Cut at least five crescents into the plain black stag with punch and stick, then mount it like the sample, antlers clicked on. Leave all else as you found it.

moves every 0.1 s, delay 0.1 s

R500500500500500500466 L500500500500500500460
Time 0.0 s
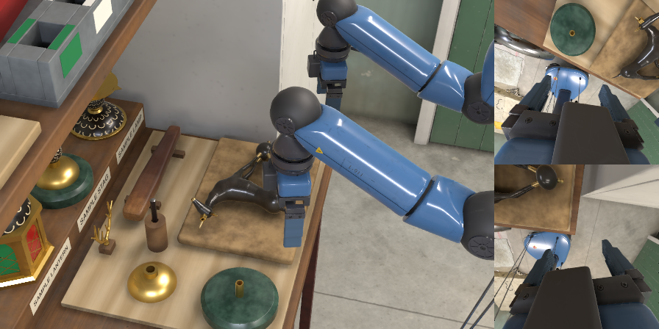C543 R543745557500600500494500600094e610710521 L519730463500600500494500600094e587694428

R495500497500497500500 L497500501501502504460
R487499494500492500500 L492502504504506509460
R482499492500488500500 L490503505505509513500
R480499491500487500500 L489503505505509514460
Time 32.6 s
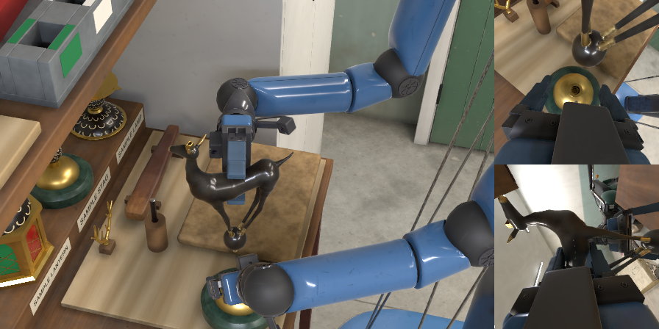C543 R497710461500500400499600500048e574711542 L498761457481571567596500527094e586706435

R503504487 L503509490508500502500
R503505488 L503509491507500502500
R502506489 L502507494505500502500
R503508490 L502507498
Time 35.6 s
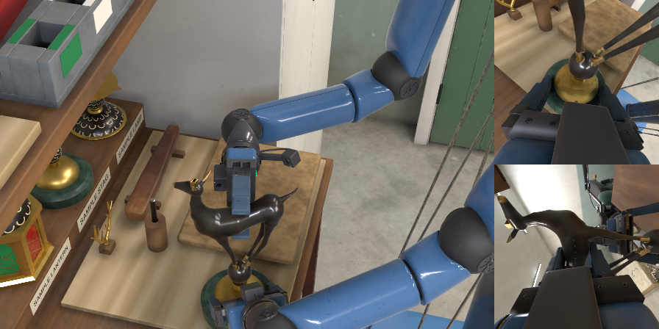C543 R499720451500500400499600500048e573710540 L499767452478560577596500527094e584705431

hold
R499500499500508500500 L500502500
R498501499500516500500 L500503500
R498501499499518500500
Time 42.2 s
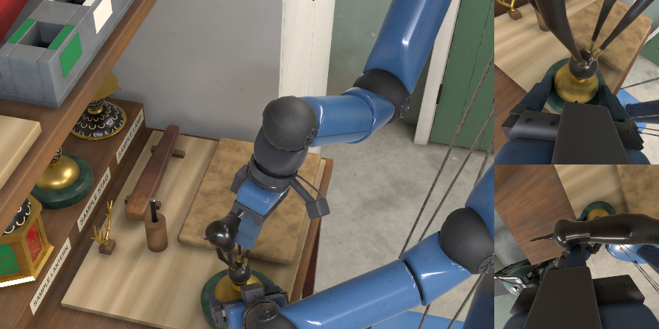C543 R498720441477597492547518586000e556695504 L499767452478560577596500527094e583704430

R472500531485498491500
R484500539482499496500
R499501542482500503500
R514501539485501509500
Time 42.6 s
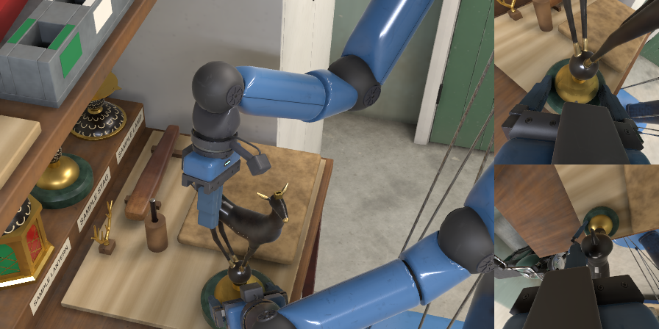C543 R485719454492595471548529583000e548696515 L499767452478560577596500527094e583704430

R528501531490502513500
R536502520494502516500
R536502508499503515500
R532500498503503513500
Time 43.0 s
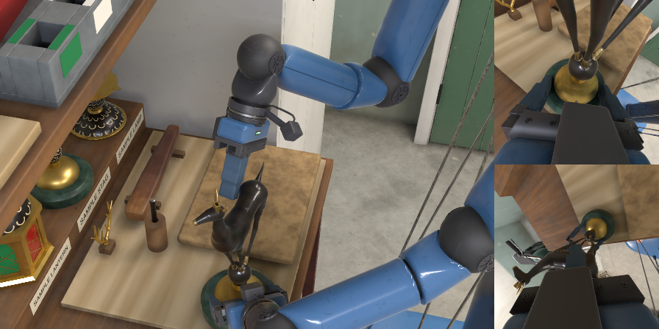C543 R495719467475586455542552575000e568709532 L499767452478560577596500527094e583704430

R524500491505503510500
R517500490505502506500
R509501494503501502500
hold
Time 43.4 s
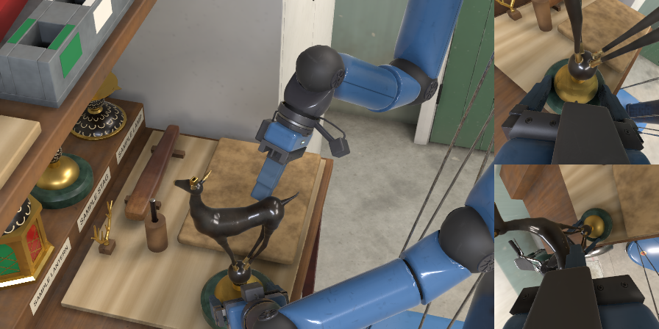C543 R507719465460583462537553576000e579711536 L499767452478560577596500527094e583704430

R500500499500500500500
hold
hold
hold
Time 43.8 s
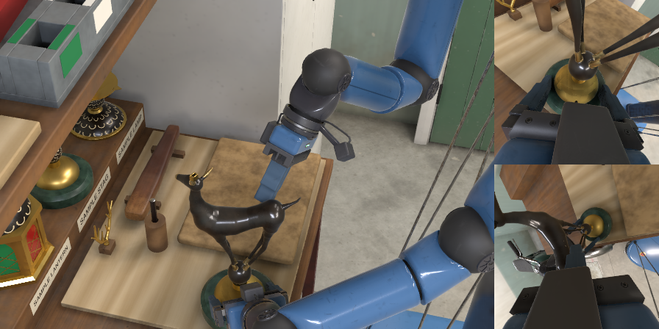C543 R508719464459583462537553576000e579711536 L499767452478560577596500527094e583704430

hold
hold
R499500499
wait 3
R505501492504501501500
R510501483508502503500
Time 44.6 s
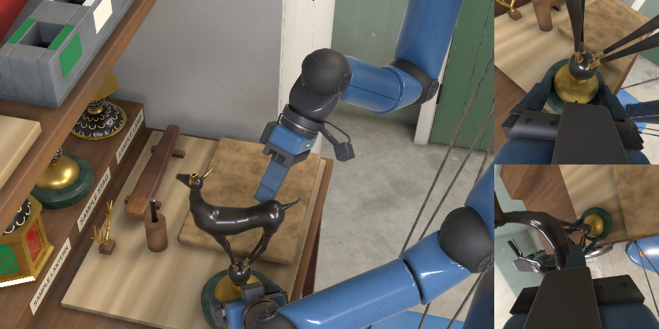C543 R507719464459583462537553576000e579711536 L499767452478560577596500527094e583704431

R509501474511503502500
R505500468513503499500
R494500463514502494500
R481500462514502490500
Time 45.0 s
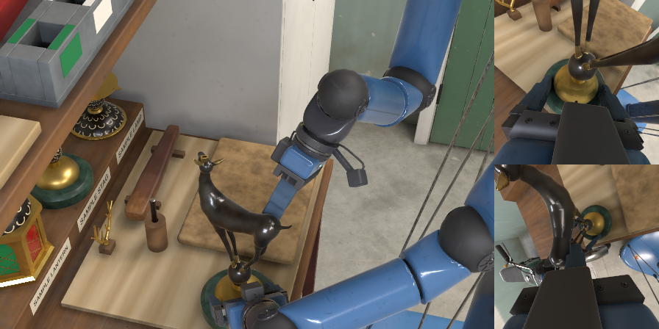C543 R511720454456587478539541582000e574708525 L499767452478560577596500527094e583704431

R469500471510501485500
R461500484504499482500
R458500501496498482500
R460499516490498485500
